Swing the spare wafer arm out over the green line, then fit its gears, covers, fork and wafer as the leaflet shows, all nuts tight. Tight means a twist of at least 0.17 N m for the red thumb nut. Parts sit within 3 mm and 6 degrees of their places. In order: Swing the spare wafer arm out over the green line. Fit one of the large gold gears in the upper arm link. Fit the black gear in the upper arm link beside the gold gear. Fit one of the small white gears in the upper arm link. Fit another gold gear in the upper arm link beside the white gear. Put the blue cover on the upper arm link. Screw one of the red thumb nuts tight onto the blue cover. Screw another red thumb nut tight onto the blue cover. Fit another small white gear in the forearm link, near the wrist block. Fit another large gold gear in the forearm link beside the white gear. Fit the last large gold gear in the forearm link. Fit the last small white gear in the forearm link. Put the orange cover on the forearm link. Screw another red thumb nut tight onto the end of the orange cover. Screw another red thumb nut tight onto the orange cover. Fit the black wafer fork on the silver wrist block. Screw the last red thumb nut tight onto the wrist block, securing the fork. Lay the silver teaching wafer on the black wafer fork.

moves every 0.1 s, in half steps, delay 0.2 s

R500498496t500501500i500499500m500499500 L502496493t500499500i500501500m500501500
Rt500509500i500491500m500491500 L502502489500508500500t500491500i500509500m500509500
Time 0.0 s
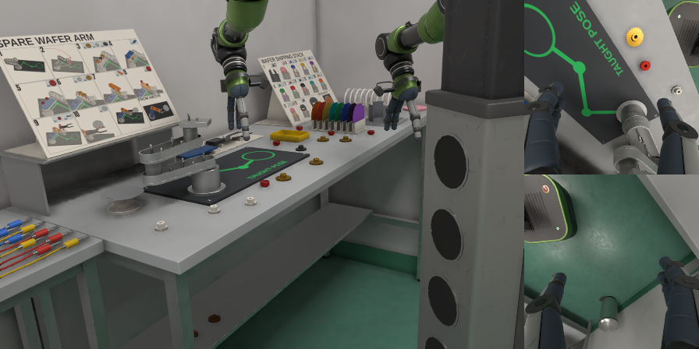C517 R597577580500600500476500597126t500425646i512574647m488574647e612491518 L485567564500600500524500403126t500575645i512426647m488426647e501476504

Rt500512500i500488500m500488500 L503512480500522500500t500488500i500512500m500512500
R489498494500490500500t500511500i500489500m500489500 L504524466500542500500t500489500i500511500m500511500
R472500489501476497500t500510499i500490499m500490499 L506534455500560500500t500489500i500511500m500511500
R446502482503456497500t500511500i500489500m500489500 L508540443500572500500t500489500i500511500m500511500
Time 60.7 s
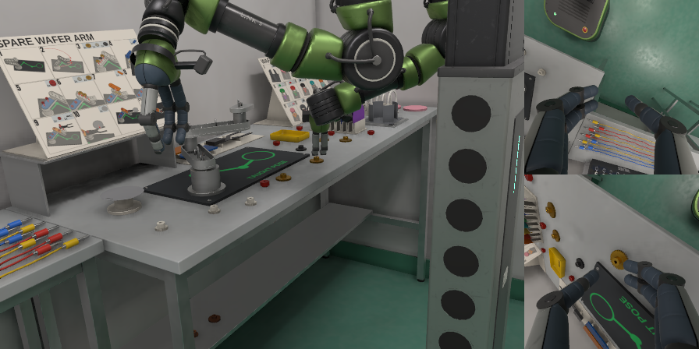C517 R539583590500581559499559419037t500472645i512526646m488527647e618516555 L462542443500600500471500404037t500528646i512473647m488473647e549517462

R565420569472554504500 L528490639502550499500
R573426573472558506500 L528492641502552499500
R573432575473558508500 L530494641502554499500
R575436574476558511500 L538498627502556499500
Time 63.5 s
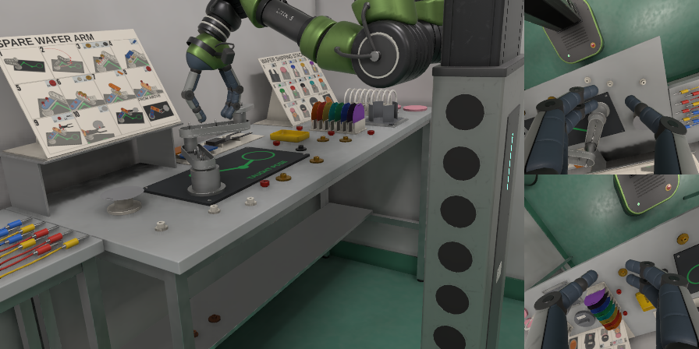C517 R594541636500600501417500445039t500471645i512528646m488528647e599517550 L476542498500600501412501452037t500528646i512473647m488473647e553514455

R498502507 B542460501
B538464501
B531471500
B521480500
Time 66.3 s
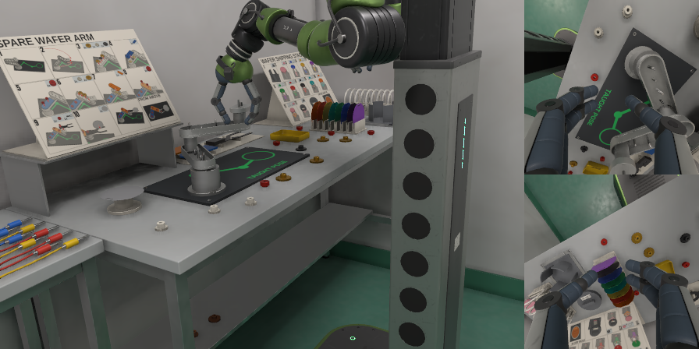C517 R587542669500600500417500445039t500471645i512528646m488528647e593517582 L488558548500600499406500534037t500528646i512473647m488473647e546508467

L566558578502588499500
L566558588504582499500
L568560598502576499500
L573558611502562499500
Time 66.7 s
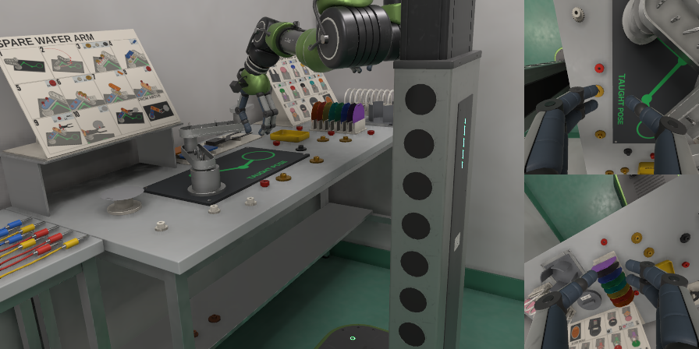C517 R587542669500600500417500445039t500471645i512528646m488528647e593517582 L499567559500600499432501573037t500528646i512473647m488473647e539509466

L582558621502546499500
L597554624
L610550621
L619542604501498497500
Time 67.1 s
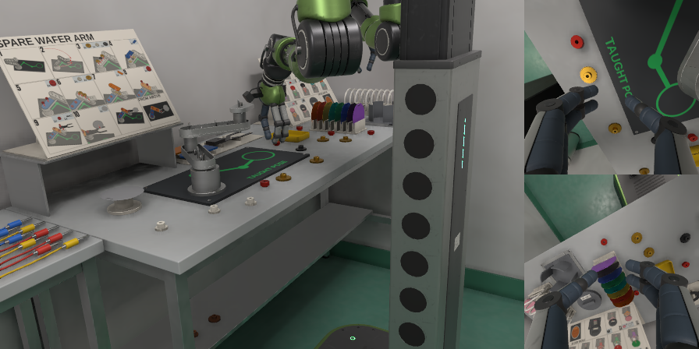C517 R587542669500600500417500445039t500471645i512528646m488528647e593517582 L510577577499600499456501590037t500528646i512473647m488473647e529514477

L620536585501492497500
L607528562502488499500
L589520541502488499500
L564514527
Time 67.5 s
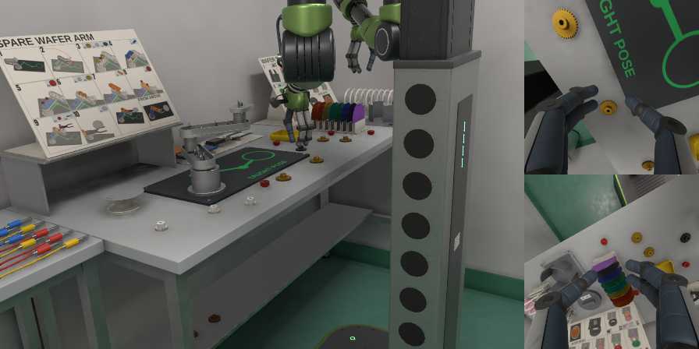C517 R587542670500600500417500445039t500471645i512528646m488528647e593517582 L528583592500600499454501589037t500528646i512473647m488473647e524517492

L544508515502494499500
L527506509
hold
hold
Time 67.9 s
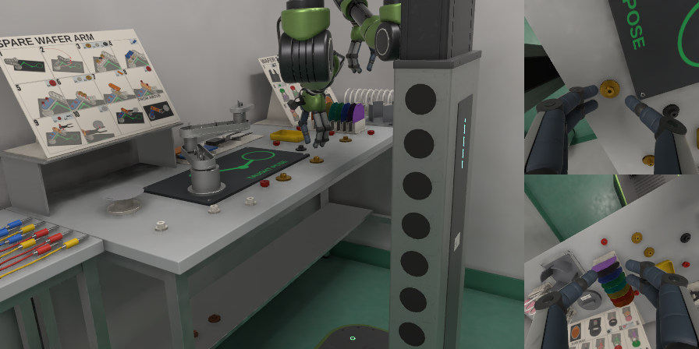C517 R587542669500600500417500445039t500471645i512528646m488528647e593517582 L537585596499600500450500587037t500528646i512473647m488473647e524518498

hold
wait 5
L501514497
L501530497
L501544497
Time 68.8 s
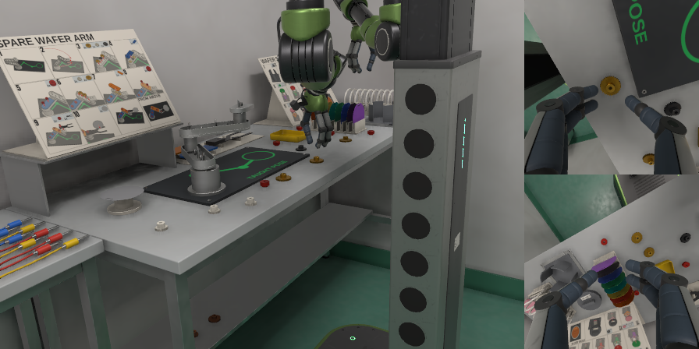C517 R587542669500600500417500445039t500471645i512528646m488528647e593517582 L538586596500600500450500587037t500528646i512473647m488473647e524518499

L499550498
L499548498
L499540498
L501530497
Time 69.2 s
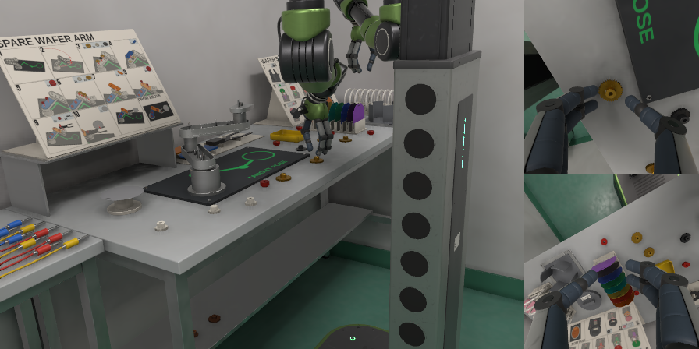C517 R587542669500600500417500445039t500471645i512528646m488528647e593517582 L538593596500600500450500587037t500528646i512473647m488473647e525518500

L501520497
hold
hold
hold
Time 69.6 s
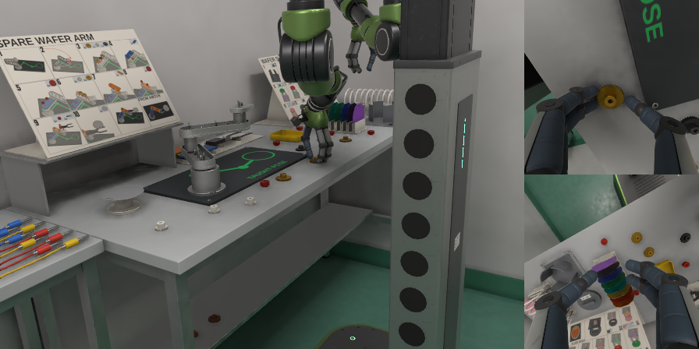C517 R587542669500600500417500445039t500471645i512528646m488528647e593517582 L538597596500600500450500587037t500528646i512473647m488473647e525518501

hold
L499498498
L499494498t500500499
hold
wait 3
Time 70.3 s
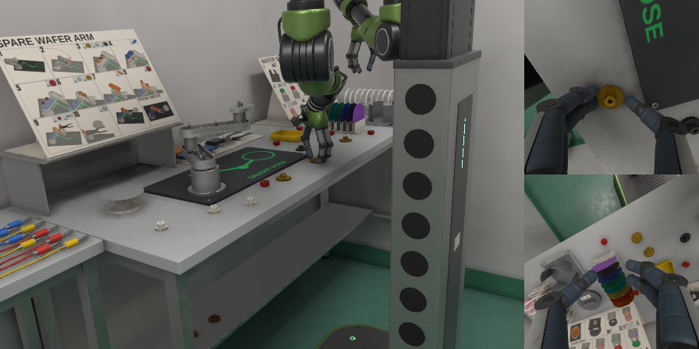C517 R587542669500600500417500445039t500471645i512528646m488528647e593517582 L538596596500600500450500587037t500528645i512473647m488473647e525518500

Lt500496501i500505500m500506500
hold
Lt500496501i500505500m500506500
Lt500494500i500505500m500506500
Lt500494500i500505500m500506500
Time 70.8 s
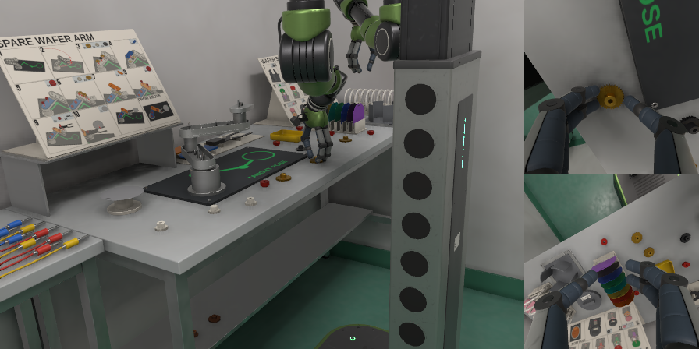C517 R587542669500600500417500445039t500471645i512528646m488528647e593517582 L537596596500600500450500587030t500525646i512477647m488478647e525518500

Lt500494500i500505500m500506500
Lt500494500i500505500m500501500
Lt500494500i500505500m500500499
Lt500496498i500503499m500505498
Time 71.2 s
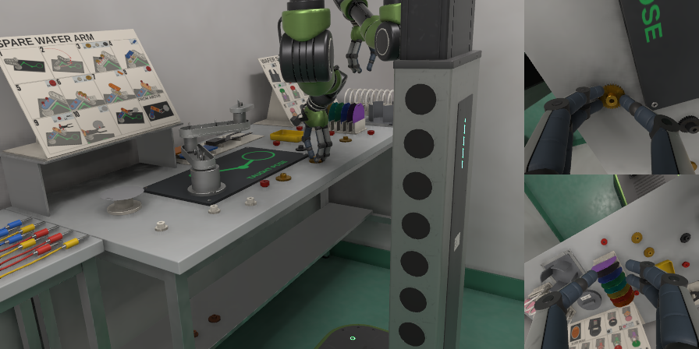C517 R587542669500600500417500445039t500471645i512528646m488528647e593517582 L538596596500600500450500587019t500518646i512482647m488481648e525518500

L501502497t500490496i500508497m500511497
Lt500484492i500513494m500516494
Lt500482492i500515494m500517494
L501490497
L499472498
L485444499500496500500
L461418498499492498500
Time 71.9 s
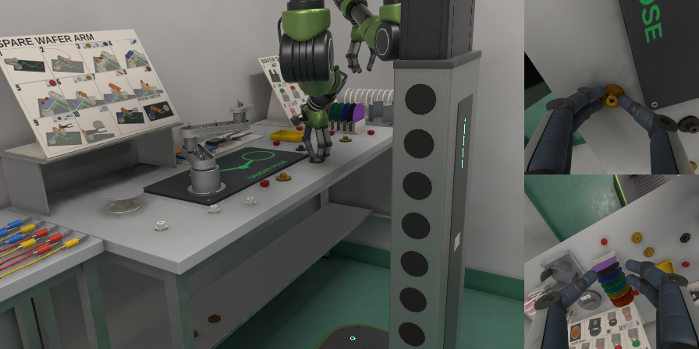C517 R587542669500600500417500445039t500471645i512528646m488528647e593517582 L538596596500600500450500587019t500518646i512482647m488481647e525518500

L433398493500488500500
L409388486500484500500
L398382475500480500500
L395380461500476500500
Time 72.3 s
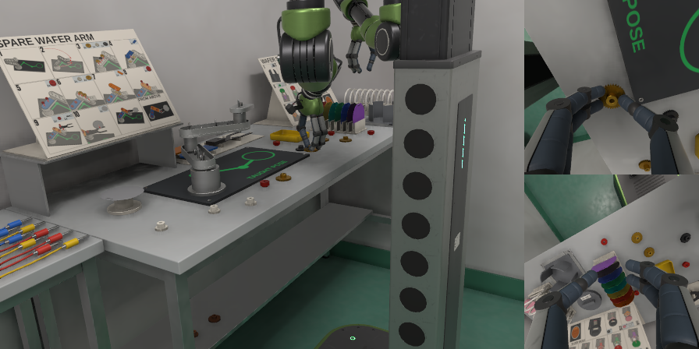C517 R587542670500600500417500445039t500471645i512528646m488528647e593517582 L531583596500600500446500584019t500518646i512482647m488481647e525518496

L402380445500472500500
L407384431500468500500
L410398417498462501500
L410418404498458501500
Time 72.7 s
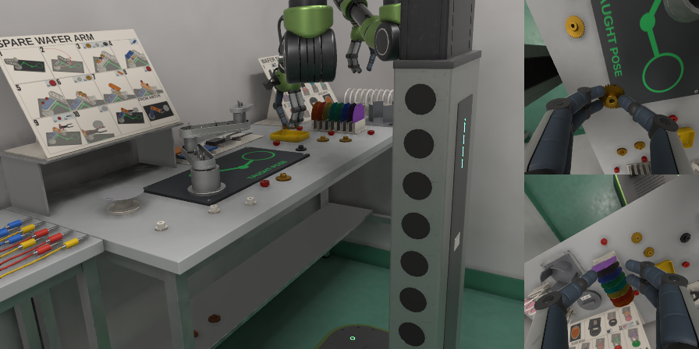C517 R587542669500600500417500445039t500471645i512528646m488528647e593517582 L515564590501600500436500577019t500518646i512482647m488481647e526517490

L405444397499452503500
L398470396499450503500
L389496401499448503500
L380520411498448501500
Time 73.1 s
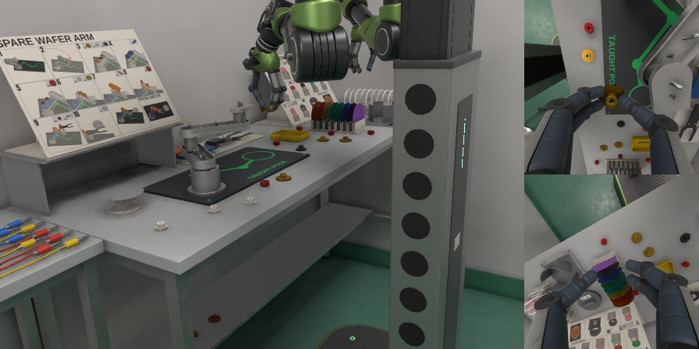C517 R587542669500600500417500445039t500471645i512528646m488528647e593517582 L500552576501600501420501560019t500518646i512482647m488481647e531515481

L372536427498450501500
L365548444498452501500
L364550464499454503500
L370552483499458503500
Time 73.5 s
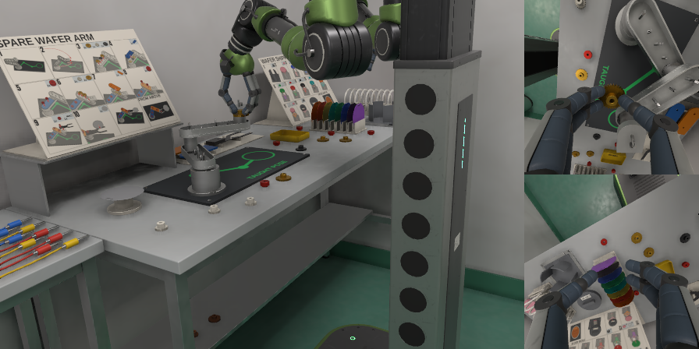C517 R587542669500600500417500445039t500471645i512528646m488528647e593517582 L481554562502600501407501536019t500518646i512482647m488481647e539515483

L385548497499466503500
L408546505499474503500
L436540505499482503500
L464534505499488503500
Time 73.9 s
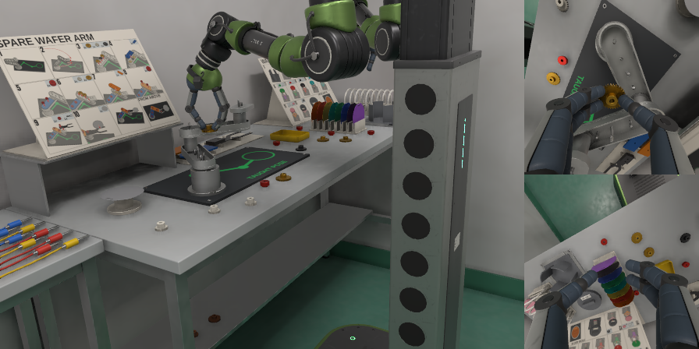C517 R587542669500600500417500445039t500471645i512528646m488528647e593517582 L462562560502600501401501515019t500518646i512482647m488481647e535517494

L482526503
L494516500
hold
L498502501
